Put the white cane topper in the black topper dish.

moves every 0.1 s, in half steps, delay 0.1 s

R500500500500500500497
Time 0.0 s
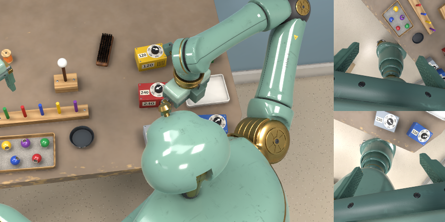C560 R526795421500600500572500569110e587747461 L416773409500600500572500569110e421741340

R490502508
R472506520502500502495
R450512534 L500498498
R432518549504500502495
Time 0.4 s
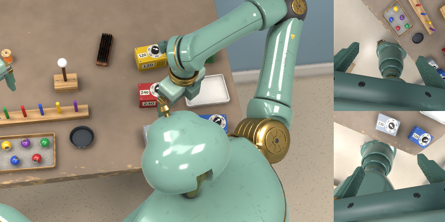C560 R519796425499600500572501569102e583748462 L416773409500600500572500569110e421741340

R422520557504500504500
R421520559504500504495
R422520557504500504500
R420520557506500504495
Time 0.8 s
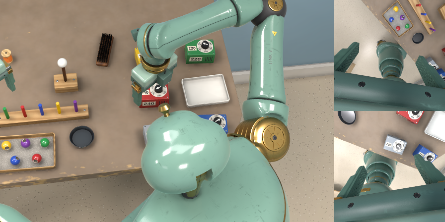C560 R502801438497600502572500569092e571752465 L416773409500600500572500569110e421741340

R421520559506500504500
R421520559506500506494
R420520557 L502500500
R422520557504500504495e442530499
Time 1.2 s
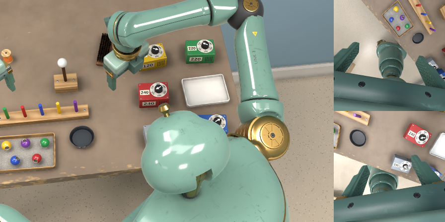C560 R484805450495600505572500569081e558756466 L416773409500600500572500569110e421741340

R421520559506500506500e438536497
R421520559506500506495e436528491
R420520557506500506500e436528487
R420520557506500506495e430526481
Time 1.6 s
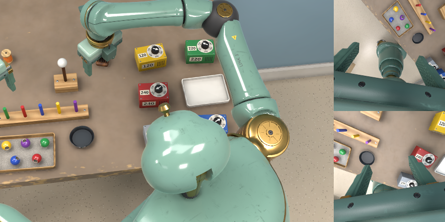C560 R466810463492599508572500569071e544763464 L416773409500600500572500569110e421741340

R422528557e430528475
R422532555506500506496e428534471
R432542549e436538467
R446548540506500504500
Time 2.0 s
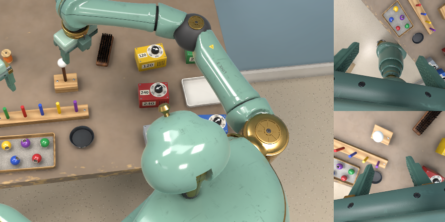C560 R450818475490599510572500569062e528770457 L416773409500600500572500569110e421741340

R464544526
R482538514504500504500
R492522508
R496508502502500504497
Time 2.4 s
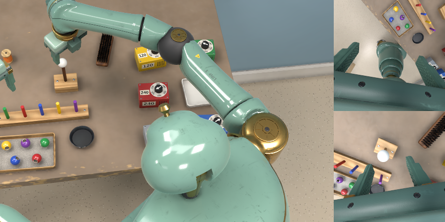C560 R445826479489599512572500569062e522775453 L416773409500600500572500569110e421741340

hold
hold
R502498500500500500500
hold
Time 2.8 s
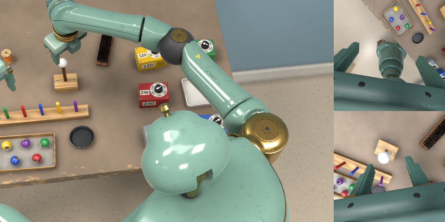C560 R445826479488598512572500569059e522775453 L416773409500600500572500569110e421741340

hold
hold
hold
hold
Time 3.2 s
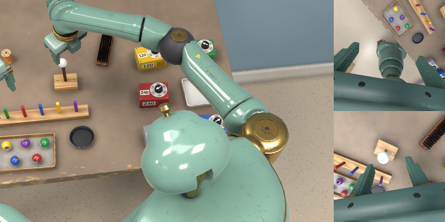C560 R445826479488599512572500569059e522775453 L416773409500600500572500569110e421741340

R500498498
hold
hold
R500500498500500500495
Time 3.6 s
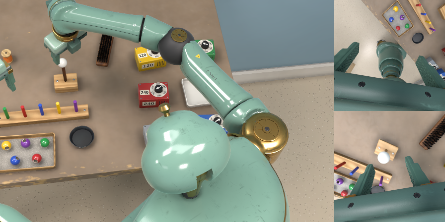C560 R445826479488599512572500569059e522775453 L416773409500600500572500569110e421741340

R494508498
R488520498500500500491
R486534500
R486542500500500500497
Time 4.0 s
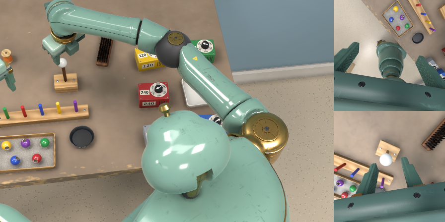C560 R442831479488599512572500569045e519778451 L416773409500600500572500569110e421741340

R490534502
R496520502
R500508500
hold
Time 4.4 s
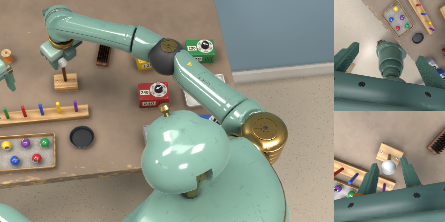C560 R441836479488599512572500569042e517781449 L416773409500600500572500569110e421741340

hold
R500498500502500500460
R500498500500500500460
R500498498500500500468
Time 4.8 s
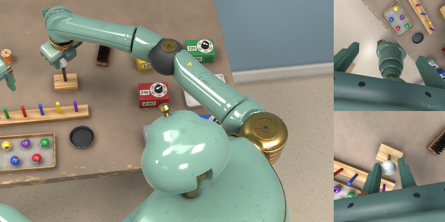C560 R441836479488599512572500569027e517781449 L416773409500600500572500569110e421741340

hold
hold
hold
R502490500
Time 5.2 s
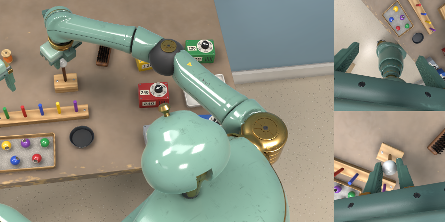C560 R441836479488599512572500569027e517781449 L416773409500600500572500569110e421741340

R502480500
R502470500
R502464498
R506460488
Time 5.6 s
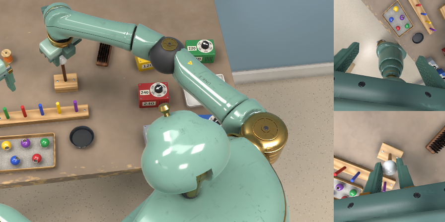C560 R441831479488598513572500569027e517778449 L416773409500600500572500569110e421741340

R512462470
R520480444
R527506418e544492534
R533522406e542494530
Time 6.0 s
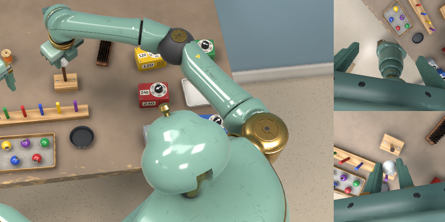C560 R445827467488598514572500569027e525775455 L416773409500600500572500569110e421741340

R535528402
R535534402
R533542404
R531554410
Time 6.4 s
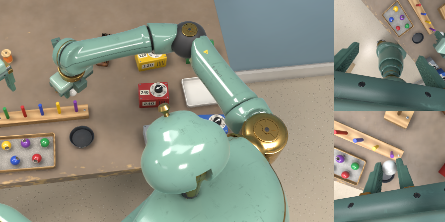C560 R452834447488598513572500569027e530776459 L416773409500600500572500569110e421741340

R527564420
R519568440
R514566462
R508554480
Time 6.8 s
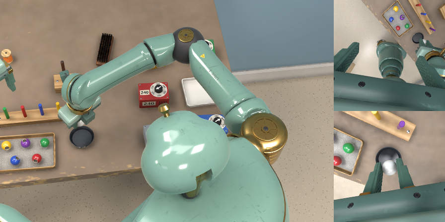C560 R457849434489599512572500569027e529782458 L416773409500600500572500569110e421741341

R504538490
R502520496
hold
hold
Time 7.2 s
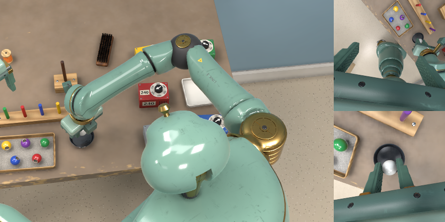C560 R457854432488599512572500569027e528786457 L416773409500600500572500569110e421741340

hold
R500514500
R498530500
R496534502
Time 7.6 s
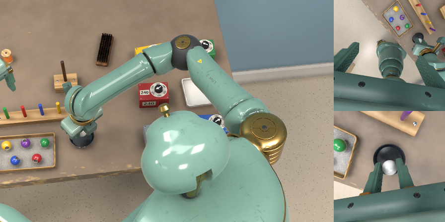C560 R457857432489599512572500569027e528788457 L416773409500600500572500569110e421741340

R498532502
R500524500502500502500
R500514498
R500506498
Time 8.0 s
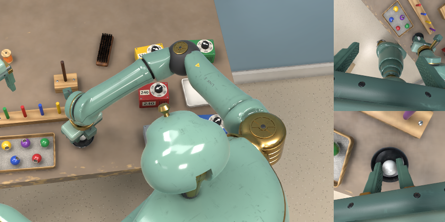C560 R456863433488598513572500569027e528792456 L416773409500600500572500569110e421741340

hold
hold
R502500500500500500510
R502500500500500500505
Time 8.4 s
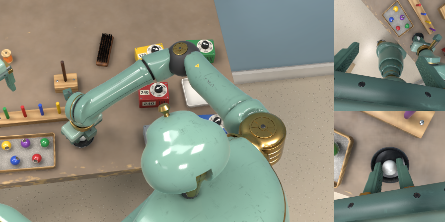C560 R456863433488598513572500569028e528792456 L416773409500600500572500569110e421741340

hold
R500498500
R500488500
R500470498
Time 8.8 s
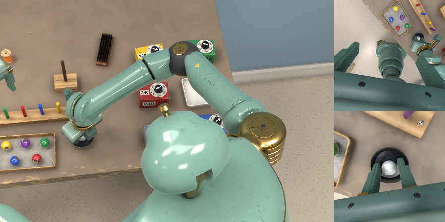C560 R456863433488598513572500569032e528791456 L416773409500600500572500569110e421741341

R502446498500500500516
R504424496
R506410492500500500533
R508408488
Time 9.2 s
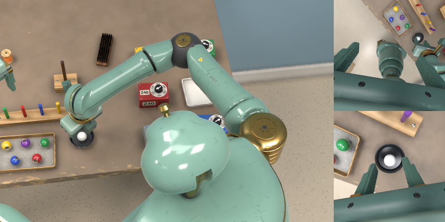C560 R457847432487598513572500569076e529782458 L416773409500600500572500569110e421741340

R510418488500500498534
R508438492
R504462496
R502484498498500500500
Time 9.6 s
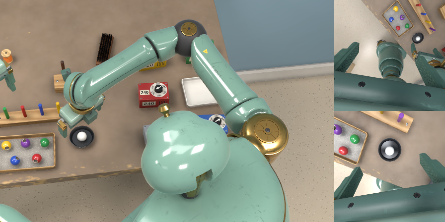C560 R458834430488598513572500569110e529772458 L416773409500600500572500569110e421741341

hold
hold
hold
hold
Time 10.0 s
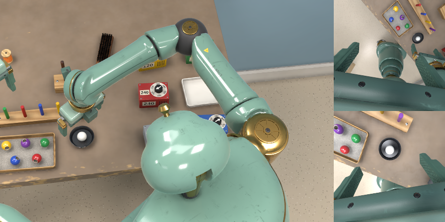C560 R458833430488599512572500569110e530772458 L416773409500600500572500569110e421741341

hold
hold
hold
hold
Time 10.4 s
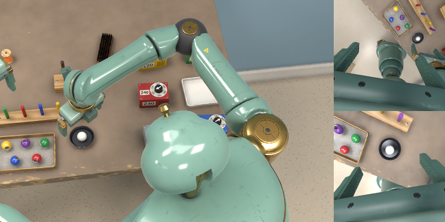C560 R458833430488599512572500569110e530772458 L416773409500600500572500569110e421741340

hold
hold
hold
hold
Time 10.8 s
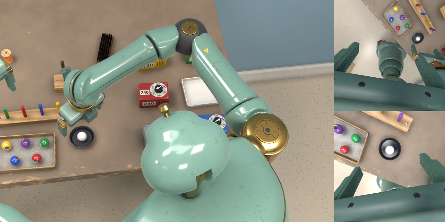C560 R458833430488599512572500569110e530772458 L416773409500600500572500569110e421741340

hold
hold
hold
hold
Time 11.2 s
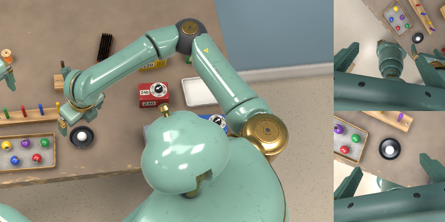C560 R458833430488599512572500569110e530772458 L416773409500600500572500569110e421741340

done
